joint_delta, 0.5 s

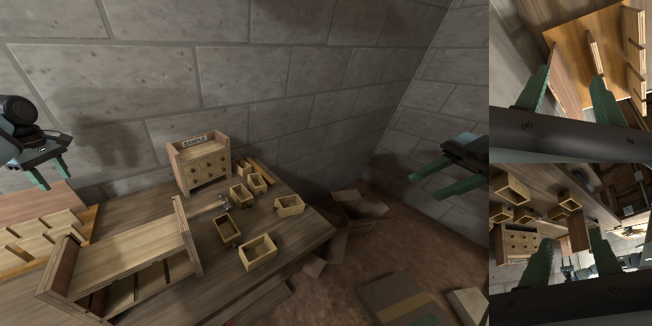R joints 96 69 -45 85 129 -102 -67, 467 -378 1097, -6 74 -66, -100 -8 0, 44. L joints 110 54 -58 51 65 -110 79, 564 583 1009, -3 7 -100, -100 4 4, 50. Torso joints 407. Base. Head 1 35. Camera 202 2 1330, 82 2 -57, 3 -100 0

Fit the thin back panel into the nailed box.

L544510450472438510642500 E499500
